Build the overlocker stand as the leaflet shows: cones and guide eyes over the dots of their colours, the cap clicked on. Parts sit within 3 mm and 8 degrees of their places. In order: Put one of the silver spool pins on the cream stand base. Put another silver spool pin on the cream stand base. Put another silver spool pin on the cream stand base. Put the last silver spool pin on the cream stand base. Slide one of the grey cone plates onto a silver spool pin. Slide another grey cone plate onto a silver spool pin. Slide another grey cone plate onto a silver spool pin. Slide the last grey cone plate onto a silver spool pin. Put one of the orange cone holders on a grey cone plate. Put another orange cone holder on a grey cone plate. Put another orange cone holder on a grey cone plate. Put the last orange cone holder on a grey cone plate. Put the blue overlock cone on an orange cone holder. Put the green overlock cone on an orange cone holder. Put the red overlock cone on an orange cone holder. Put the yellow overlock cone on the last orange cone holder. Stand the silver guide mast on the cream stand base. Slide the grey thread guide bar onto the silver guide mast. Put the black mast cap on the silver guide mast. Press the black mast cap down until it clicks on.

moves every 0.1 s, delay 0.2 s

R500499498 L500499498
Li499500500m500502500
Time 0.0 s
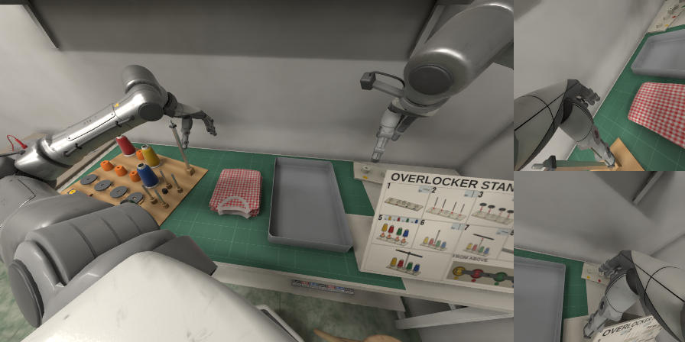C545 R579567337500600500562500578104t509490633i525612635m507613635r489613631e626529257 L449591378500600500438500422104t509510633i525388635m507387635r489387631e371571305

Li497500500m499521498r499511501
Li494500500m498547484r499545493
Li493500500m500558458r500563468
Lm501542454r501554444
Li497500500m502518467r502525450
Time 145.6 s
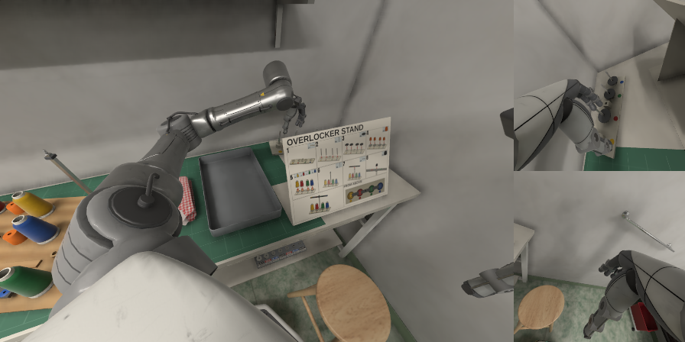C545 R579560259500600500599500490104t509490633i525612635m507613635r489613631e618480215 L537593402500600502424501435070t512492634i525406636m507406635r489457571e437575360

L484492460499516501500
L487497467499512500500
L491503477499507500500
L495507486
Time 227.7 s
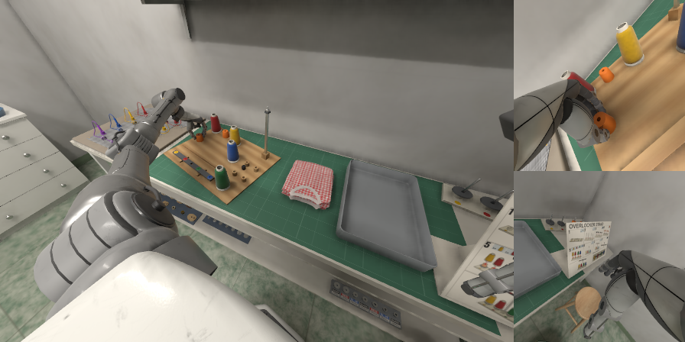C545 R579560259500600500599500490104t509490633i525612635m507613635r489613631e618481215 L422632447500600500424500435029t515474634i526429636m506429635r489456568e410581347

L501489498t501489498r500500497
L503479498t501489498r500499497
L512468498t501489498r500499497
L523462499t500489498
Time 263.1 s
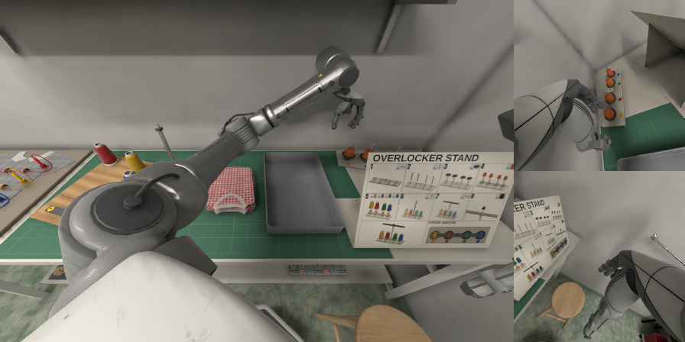C545 R579560259500600500599500490104t509490633i525612635m507613635r489613631e617481216 L581584392502600501402502478055t513485634i526413636m507414635r489457571e483577360

L498501498
hold
hold
hold
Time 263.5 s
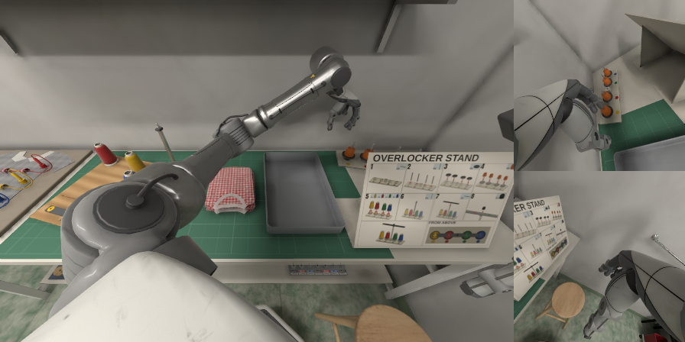C545 R579560259500600500599500490104t509490633i525612635m507613635r489613631e617480216 L578585391501600500402501479055t513485634i526413636m507414635r489457571e482578360

hold
L501499499
hold
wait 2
B500500502
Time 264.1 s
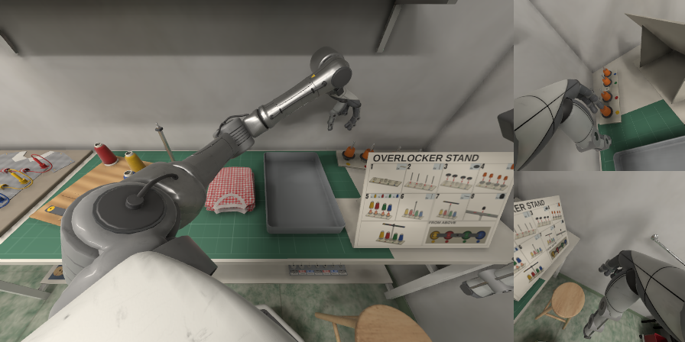C545 R579560259500600500599500490104t509490633i525612635m507613635r489613631e617480216 L579585391501600500402501479055t513485634i526413636m507414635r489457571e482578360

B498498508
B494496520
B491493532
L498498498500500500500 B488491544
B485488554
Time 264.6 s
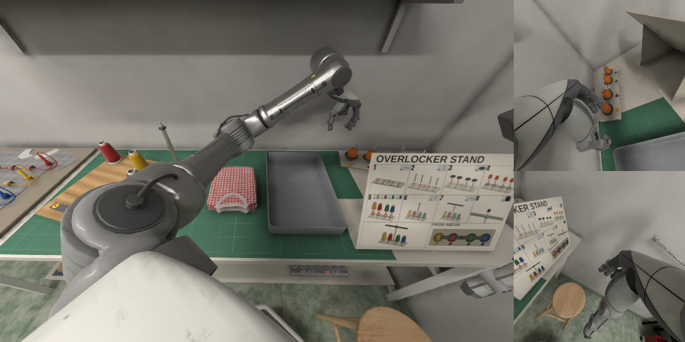C545 R579561259500600500599500490104t509490633i525612635m507613635r489613631e617480216 L578585391501600500402501479055t513485634i526413636m507414635r489457571e480578359

L500499499 B483486563
B481484570
B480483575
B479483579
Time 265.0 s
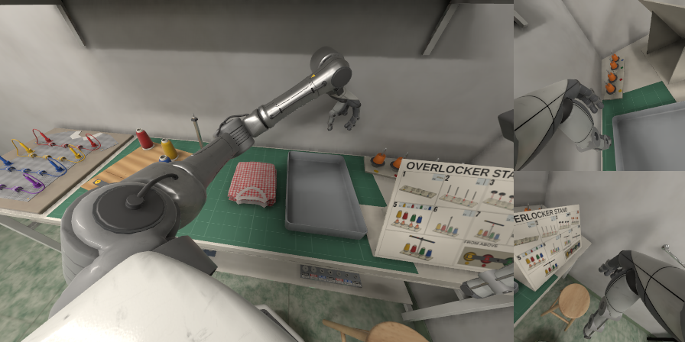C545 R579560259500600500599500490104t509490633i525612635m507613635r489613631e617480217 L579585391501600499402501479055t513485634i526413636m507414635r489457571e479578358

B479483581
B478482581
B479482579
B480483575
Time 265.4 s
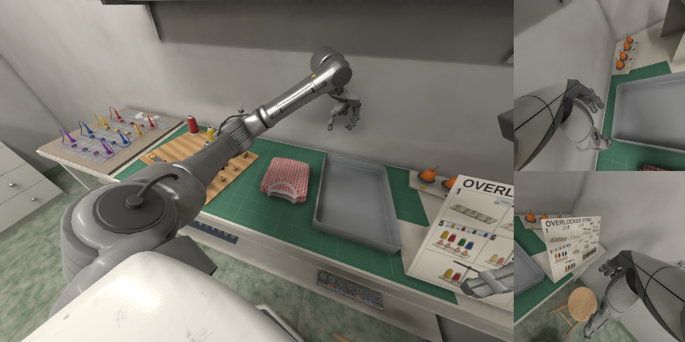C545 R579560259500600500599500490104t509490633i525612635m507613635r489613631e617480218 L579585391501600499402501479055t513485634i526413636m507414635r489457571e478578358

B482485569
B483487561
B486489552
B488491542
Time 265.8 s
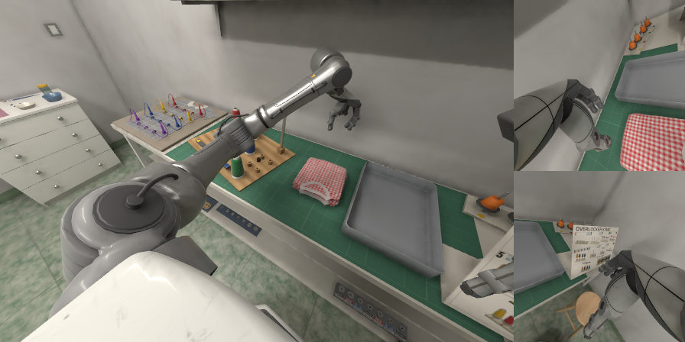C545 R579560259500600500599500490104t509490633i525612635m507613635r489613631e617481217 L579585391501600499402501479055t513485634i526413636m507414635r489457571e480578359

B492494531
B495496518
hold
hold
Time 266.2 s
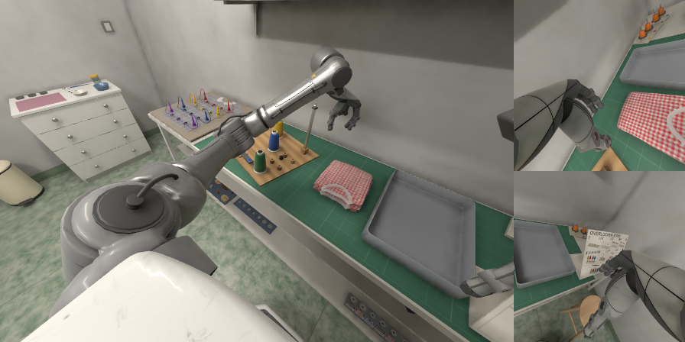C545 R579560259500600500599500490104t509490633i525612635m507613635r489613631e618481216 L579585391501600499402501479055t513485634i526413636m507414635r489457571e482578360

hold
hold
hold
Le499497501
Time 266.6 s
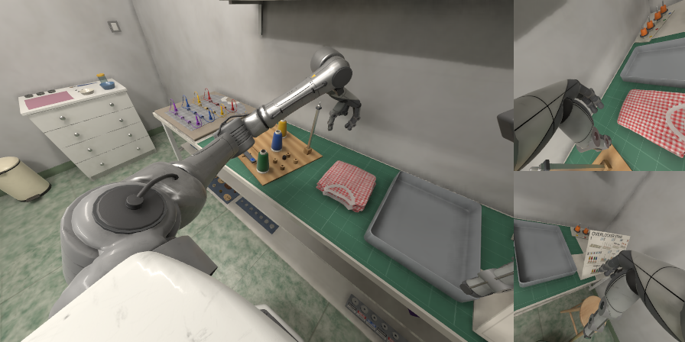C545 R579560259500600500599500490104t509490633i525612635m507613635r489613631e617480216 L579585391501600499402501479055t513485634i526413636m507414635r489457571e482578360

Le491485506
Le483473510
Le480465511
L499498499e483464509
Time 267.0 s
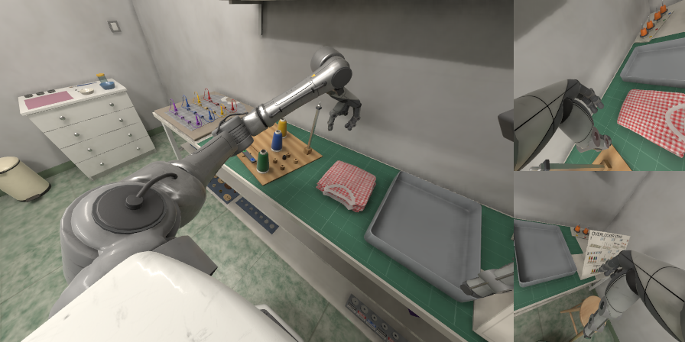C545 R579560259500600500599500490104t509490633i525612635m507613635r489613631e617480216 L579585391500600499402500479055t513485634i526413636m507414635r489457571e478572362

Le484465506
Le487465504
Le491467503
hold
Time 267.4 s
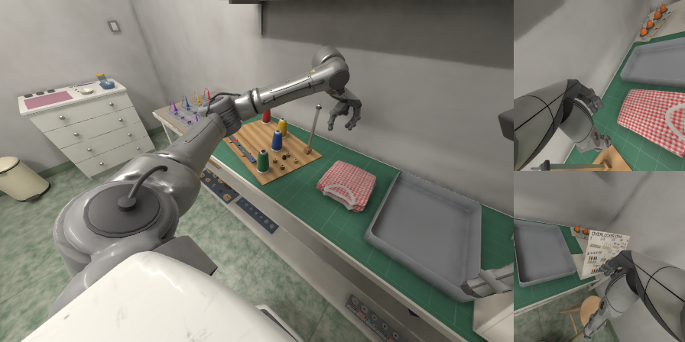C545 R579560259500600500599500490104t509490633i525612635m507613635r489613631e617480216 L579585391500600500402500479055t513485634i526413636m507414635r489457571e471557365

hold
hold
L499500499
hold
